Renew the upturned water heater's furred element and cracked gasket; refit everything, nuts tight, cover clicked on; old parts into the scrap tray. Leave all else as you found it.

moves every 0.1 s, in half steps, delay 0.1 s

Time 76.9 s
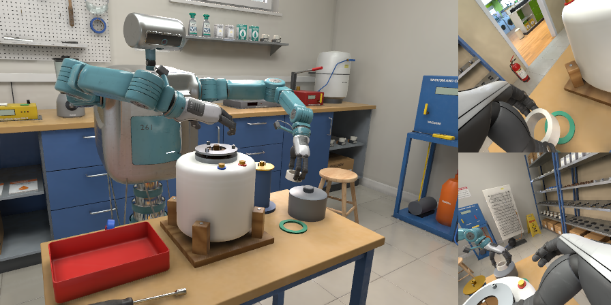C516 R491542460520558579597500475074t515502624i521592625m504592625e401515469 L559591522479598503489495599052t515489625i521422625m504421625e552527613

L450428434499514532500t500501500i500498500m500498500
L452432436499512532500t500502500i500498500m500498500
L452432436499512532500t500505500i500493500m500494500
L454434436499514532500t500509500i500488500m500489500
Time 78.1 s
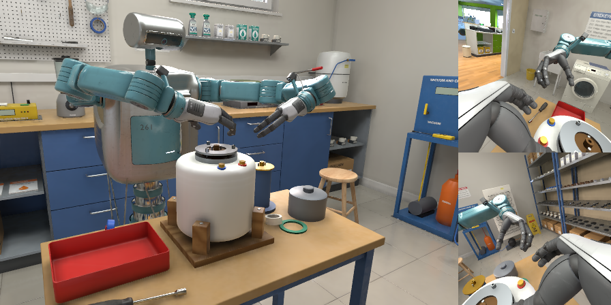C516 R491543460520558579597500475074t515502624i521592625m504592625e401515470 L524544480423560520524499597076t515499625i521408626m504408625e541527559

hold
hold
hold
hold
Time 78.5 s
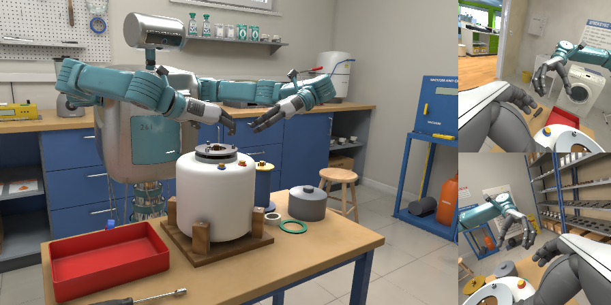C516 R491543460520558579597500475074t515502624i521592625m504592625e401515470 L523542479421557521525500597076t515499625i521408626m504408625e538527555

hold
hold
hold
R504500498500502496500
R514500495499504488500
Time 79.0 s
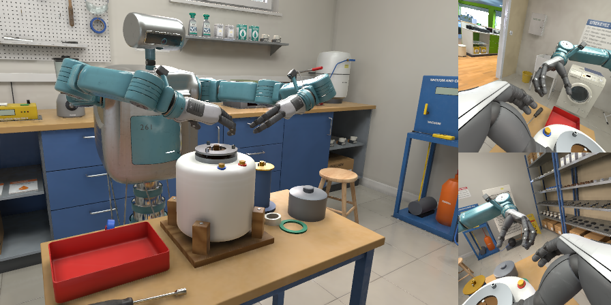C516 R491543460520558579597500475074t515502624i521592625m504592625e401515470 L522542479421557520525500597076t515499625i521408626m504408625e538527555

R521500492496506480500
R529500485495510472500
R534500477493514465500
R539500466488522459500e491530491
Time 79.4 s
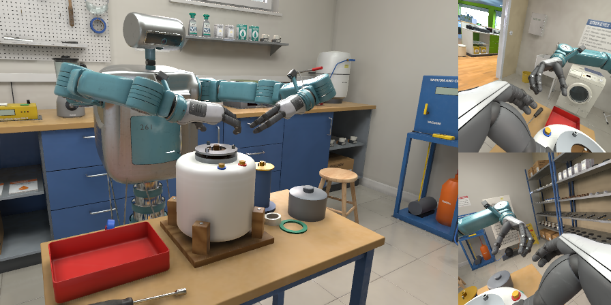C516 R496542458531556576595486471074t515502624i521592625m504592625e400518469 L523542479421558520525500597076t515499625i521408626m504408625e539527555

R540500454486530457500
R536502440484538459500
R527510425482546464500
R518518410481554472500e477550494
